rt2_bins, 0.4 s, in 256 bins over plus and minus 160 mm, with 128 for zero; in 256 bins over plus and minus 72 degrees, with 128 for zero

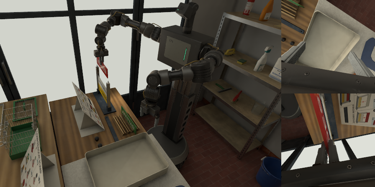R 465 -502 426, 0 0 -100, 96 -26 0, 5. L 597 208 382, 0 0 -100, 0 100 0, 110. Base. Camera 1231 735 1165, -58 -56 -59, -73 68 7

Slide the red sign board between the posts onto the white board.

0 128 129 104 128 127 128 254 128 128 128 128 128 128 0 128 128 128
